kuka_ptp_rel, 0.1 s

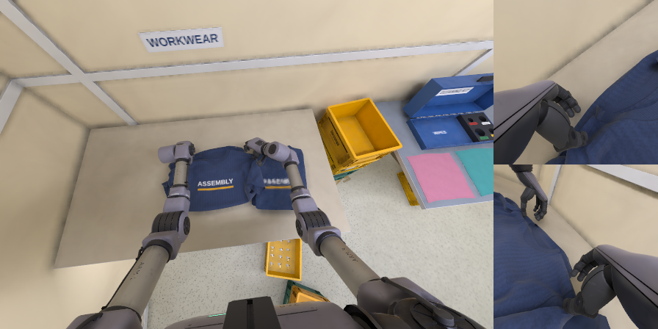R joints 22 0 56 -142 48 132, 588 -69 63, 3 17 -98, 84 53 12, 41, tips 15 17 124, 23 73 125, 5 73 125, -13 74 122, -34 74 109. L joints 31 0 49 6 -48 -4, 629 254 34, -9 -7 -99, -100 4 8, 36, tips 15 -22 124, 23 -72 125, 5 -72 125, -13 -73 122, -34 -73 109. Torso joints 660. Base. Camera 216 -6 868, 36 -4 -93, -11 -99 0

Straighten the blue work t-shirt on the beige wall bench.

R: PTP_REL {A1 -0.37, A2 0.04, A3 1.70, A4 -0.62, A5 1.09, A6 1.01}
R: GRIP(44.6)
R: SET_thumb({thumb_x 0.3, thumb_y 1.7, thumb_z -0.2})
L: PTP_REL {A1 -0.30, A2 -0.01, A3 1.74, A4 -0.14, A5 -1.43, A6 0.20}
L: GRIP(39.4)
L: SET_thumb({thumb_x 0.0, thumb_y -1.2, thumb_z 0.0})
L: SET_index({index_x 0.1, index_y 1.5, index_z 0.0})
L: SET_middle({middle_x 0.0, middle_y 1.5, middle_z 0.0})
L: SET_ring({ring_x 0.0, ring_y 1.5, ring_z 0.0})
L: SET_little({little_x 0.9, little_y 1.5, little_z 0.0})
